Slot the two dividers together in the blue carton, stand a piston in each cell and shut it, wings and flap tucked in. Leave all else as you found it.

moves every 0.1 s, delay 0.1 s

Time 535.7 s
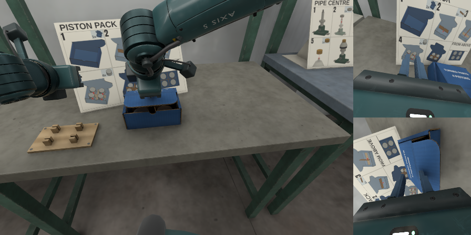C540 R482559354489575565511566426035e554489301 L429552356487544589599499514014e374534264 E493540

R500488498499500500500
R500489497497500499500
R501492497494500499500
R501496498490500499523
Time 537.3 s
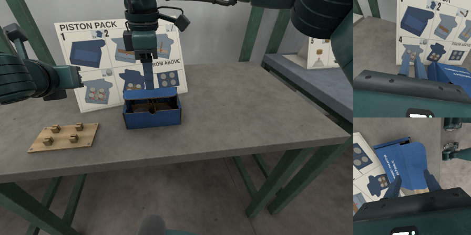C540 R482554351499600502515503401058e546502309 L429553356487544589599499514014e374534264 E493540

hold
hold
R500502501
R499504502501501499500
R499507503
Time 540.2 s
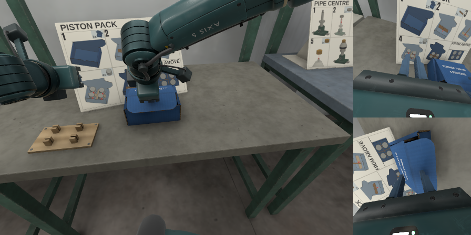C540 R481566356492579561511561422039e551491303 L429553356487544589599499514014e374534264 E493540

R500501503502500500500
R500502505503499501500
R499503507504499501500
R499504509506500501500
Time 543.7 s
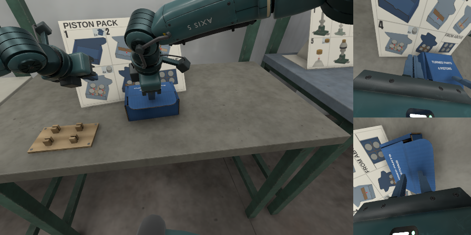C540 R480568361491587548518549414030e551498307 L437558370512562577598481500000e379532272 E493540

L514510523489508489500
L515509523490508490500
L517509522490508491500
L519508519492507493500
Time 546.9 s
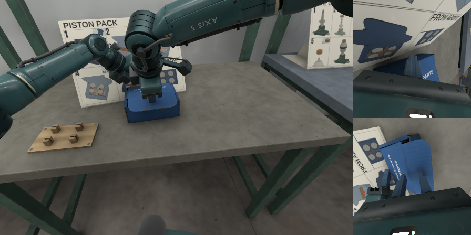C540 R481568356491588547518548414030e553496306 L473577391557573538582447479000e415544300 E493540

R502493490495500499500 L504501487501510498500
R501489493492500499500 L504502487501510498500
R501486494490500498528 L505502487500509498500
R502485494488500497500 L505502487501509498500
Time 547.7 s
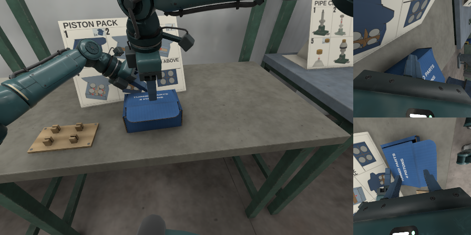C540 R483558349496597522520523405058e554496306 L476577380570568522569443455000e410550298 E493540

R502486489486499498500 L503502487500503500500
R502489492490500498500 L502502490
R501493495494500498500 L501502494500501500500
R500497497497500499500 L501502497
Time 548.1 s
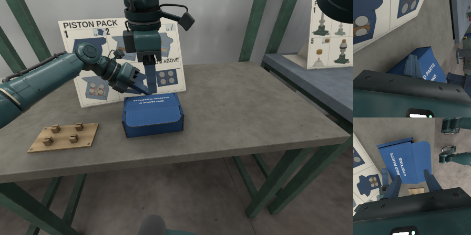C540 R484552344499600503521503402058e551497307 L477577375572566519566442451000e407550296 E493540

R500499499
hold
hold
R501503495
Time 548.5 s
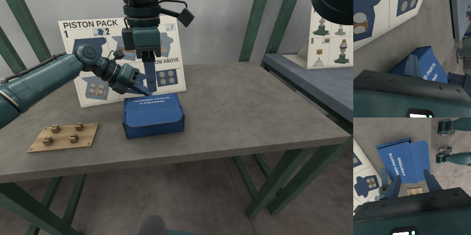C540 R484551343500600500521500402058e550498307 L477578374572566519566443451000e406551296 E493540

R503506487
R505509477
R506512468500501500500
R506514463
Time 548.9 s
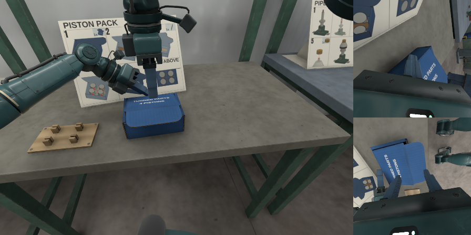C540 R485554338500600500521500402058e553496306 L478578374572566519566442451000e406551296 E493540

R507515462500501500500e514490493
R507516463
R506517466
R504520477499501500500
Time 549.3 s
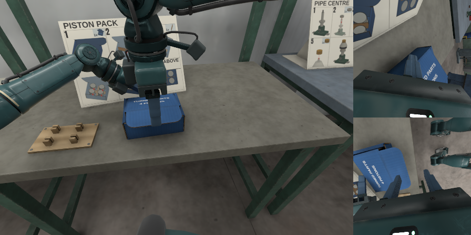C540 R488561321500600501520501402058e560493304 L478578374572566519566443451000e406551296 E493540

R502522488
R501523496
R500522502
R499517506
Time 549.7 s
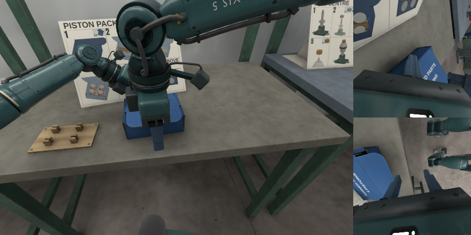C540 R489570315500600500519500402058e561494305 L478578374572566519566443451000e406551296 E493540

R498512509
R497505511
R498500512
R498499513e496500500
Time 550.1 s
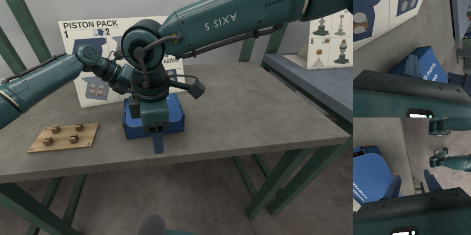C540 R489575318500600499519499402058e559498307 L478578374572566519566443451000e406551296 E493540

R498499515e496501500
R497498515
R498499515
R498500514
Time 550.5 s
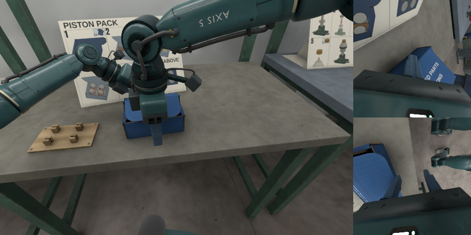C540 R488575323500600499519499402058e557498308 L477578375572566519566443451000e406551296 E493540

R498501515
R498501515
R498500514
R498500513
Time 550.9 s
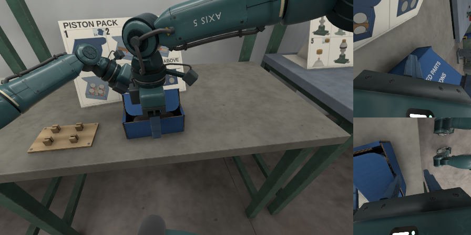C540 R486575329500600499520499402058e556500309 L478578375572566519566443451000e406551296 E493540

R498500512
R498500510
R499500507
R500499501
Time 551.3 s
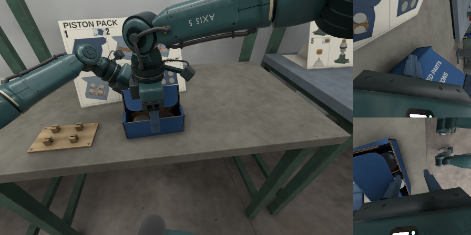C540 R486575334500600499519499402058e554502310 L477578375572566519566443451000e406551296 E493540

R501497496
R502493491
R503490487
R503488486
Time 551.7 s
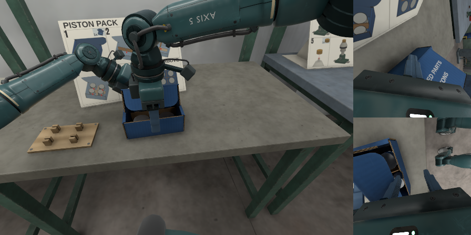C540 R486574332500600500519500402058e555501310 L478578374572566519566443451000e406551296 E493540

R503486487
R503483489
R502482491
R501480493e502488492
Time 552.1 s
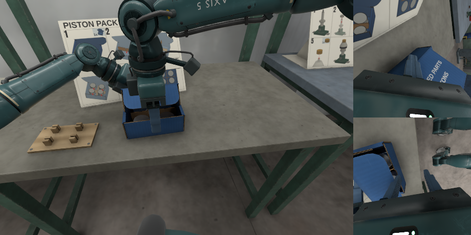C540 R487567327500600500519500402058e558497307 L478578374572566519566443451000e406551296 E493540

R501479494
R500478498
R499478503
R498482512
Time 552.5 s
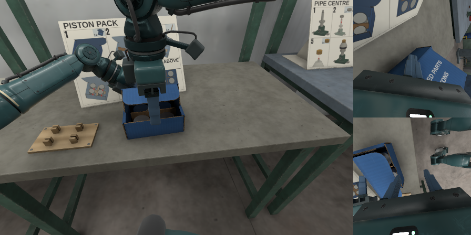C540 R487558324500600500519500402058e559493304 L477578374572566519566443451000e406551296 E493540

R496488520
R495494525
R494498528
R494500528
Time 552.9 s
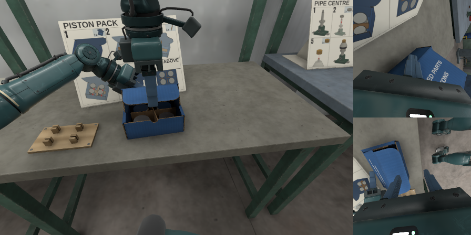C540 R486553332500600499519499402058e555494305 L478578374572566519566443451000e406551296 E493540

R495501526
R497501520
R498501513
R498500506
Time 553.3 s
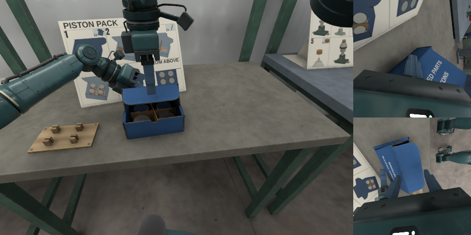C540 R484553343500600499519499402058e549499308 L478578374572566519566443451000e406551296 E493540

hold
R500500500
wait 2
R501503500
R500507500
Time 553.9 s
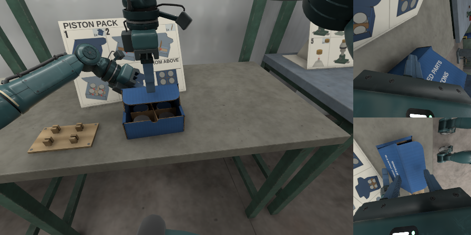C540 R483553345500600500519500402058e548499308 L478578374572566519566443451000e406551296 E493540

R500512501500499500500
R500515502501499500500
R500515502503500501500e503500500
R500513502506500501500
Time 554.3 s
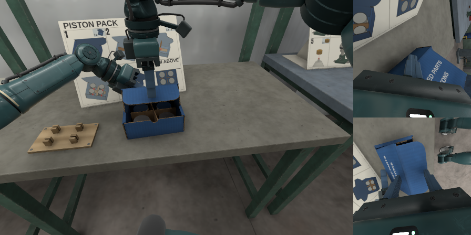C540 R483558345500600500520500402058e549501309 L478578374572566519566443451000e406551296 E493540

R500509503510500502500
R499507504513500503500
R499505504513500503500
R500504503512500502497
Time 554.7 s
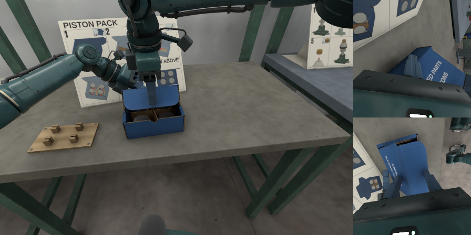C540 R483562347497599514520515403059e552498308 L477578374572566519566443451000e406551296 E493540

R500504502512500502500
R500504502511500502497
R500503502511500502500
R500503502511500502497
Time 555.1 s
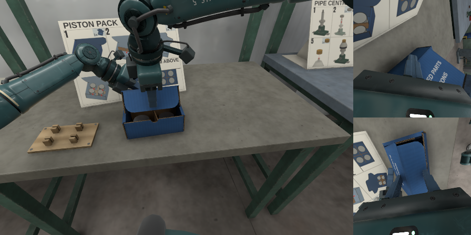C540 R483564347494595531519532407053e555494305 L478578374572566519566443451000e406551296 E493540

R500505501511500503500
R500505501511500503497
R500505501511500502500
R500505501510500501497
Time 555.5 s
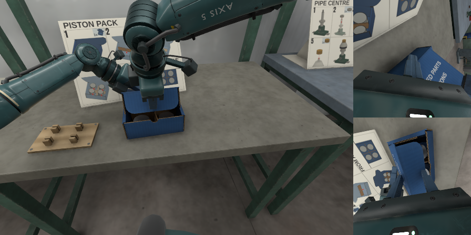C540 R483565348490588547517548414048e556491302 L478578374572566519566443451000e406551296 E493540

R500504501508500501500e494492493
R500502501505500501497
hold
R500501500501500500497
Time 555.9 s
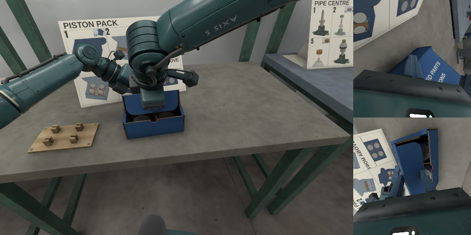C540 R483567348488582557516558420043e554488300 L478578374572566519566443451000e406551296 E493540

hold
R500501500500500500497
hold
R500501500500500500497
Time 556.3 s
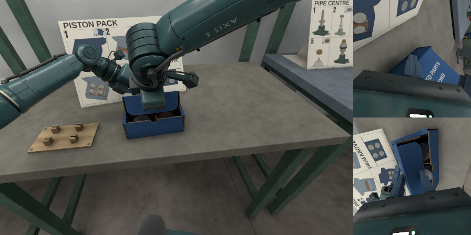C540 R483567348488581557516559421039e554488299 L478578374572566519566443451000e406551296 E493540

R500503500
R500505499499500500500
R500508499498500500500
R500509499498500500500
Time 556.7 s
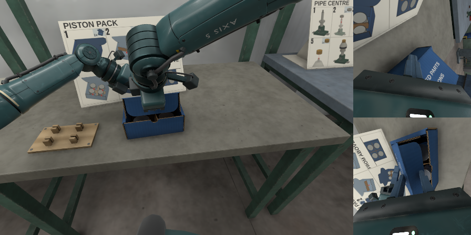C540 R483568348488581557516558420036e553488300 L477578374572567519566443451000e406551296 E493540

R500509499
R500507499499500500500
R500506500499500500515
R500505500
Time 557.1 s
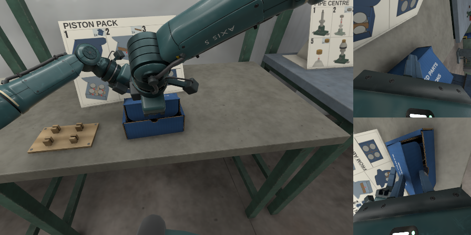C540 R483571347488582555516557419037e553489301 L477578374572567519566443451000e406551296 E493540

R500505499
R501506497499500499500
R501508494497500499500
R501510493496500499500
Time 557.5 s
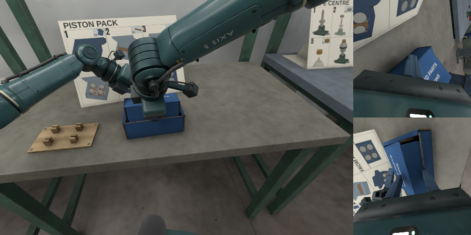C540 R483573346489583554516555418052e553490301 L478578374572566519566443451000e406551296 E493540

R501512492494500499508
R501513494494500499500
R501512497496500499500
R501513498
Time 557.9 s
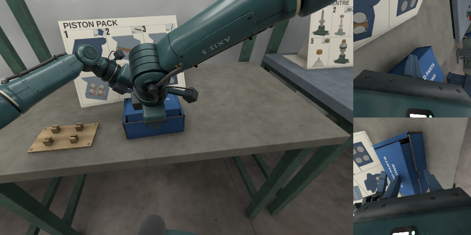C540 R484577343490587548517549415060e553492303 L478578374572567519566443451000e406551296 E493540

R501512499499500500500
R500509499
R500506499499500500500
R500504499
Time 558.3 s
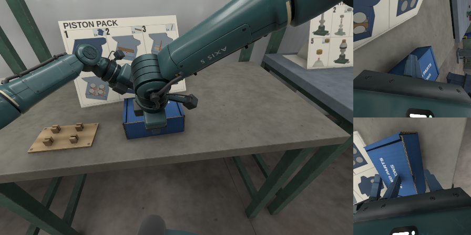C540 R484582342490588547517548414060e552494305 L478578374572566519566443451000e406551296 E493540

hold
hold
R501499497 L499498500
R501494495e501494495 L497495501
R502486492 L493490501
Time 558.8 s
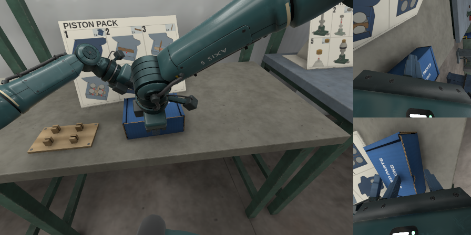C540 R484582342490588547517548414060e552494304 L478578374572567519566443451000e406551296 E493540

R505478491 L489485500
R512476496 L485479498
R520476503 L481476495
R528477510 L477475491
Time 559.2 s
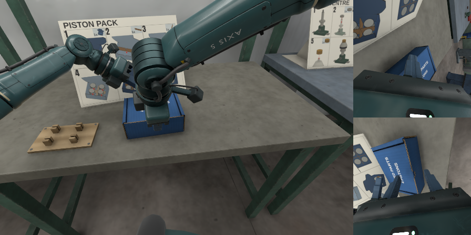C540 R487574339490588546517547413060e556489301 L473571374572566519566443451000e404548295 E493540

R534479516500500500520 L474474486
R538479520 L471475481e475488483
R538479520 L469477477500500500540
R537480519 L469478477499500500540
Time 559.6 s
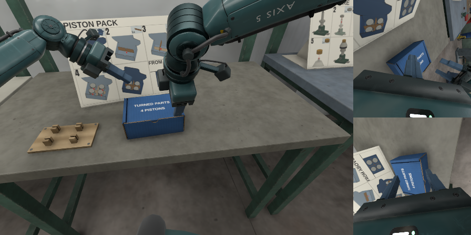C540 R501564345490588546517547414073e573489298 L462560368572567519566443451000e395543290 E493540

R534482518e527503490 L471480479499501500540
R526486514 L478484484500501500540
R516491509 L487490490500500500540
R508496505 L494496495500500500540
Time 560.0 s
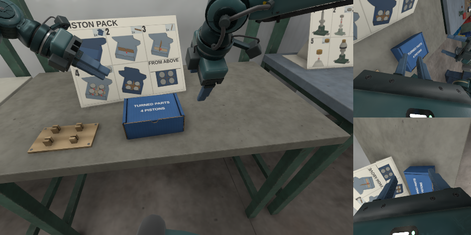C540 R515557353490588546517547414080e585490294 L449552359572567519566443451029e386541282 E493540

L498499499500500500540
L500500500500500500533
hold
hold
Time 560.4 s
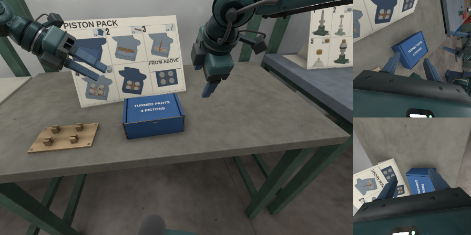C540 R517556354490588546517547414080e587491294 L448550358572567519566443451065e385540280 E493540

hold
hold
R499500499
hold
hold
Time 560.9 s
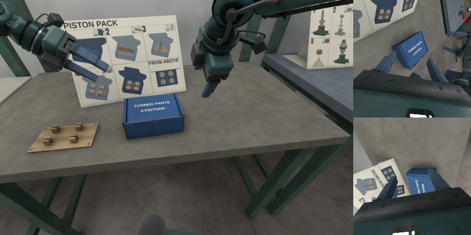C540 R517556354490588546517547414080e587491294 L448550358572567519566443451080e385540280 E493540

hold
hold
hold
hold
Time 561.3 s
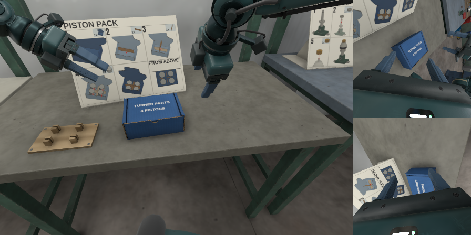C540 R517556354490588546517547414080e587490294 L448550358572567519566443451080e385540280 E493540

hold
hold
hold
hold
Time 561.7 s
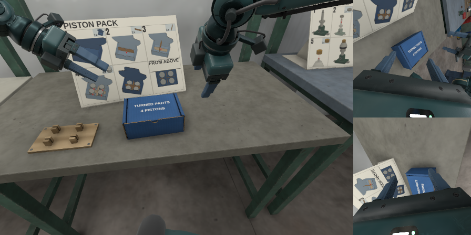C540 R517556354490588546517547414080e587490294 L448550358572567519566443451080e385540280 E493540

done
